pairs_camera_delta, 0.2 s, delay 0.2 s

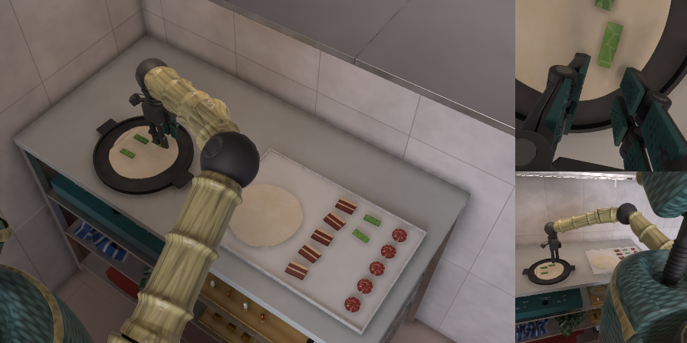R -263 -102 1714, 2 62 78, 56 -66 51, 33. Camera 1340, -1 -62 -78

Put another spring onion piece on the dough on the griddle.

position x=+88 y=+35 z=-38 rotation rx=-0.3 ry=+1.3 rz=+2.5 grip=+2
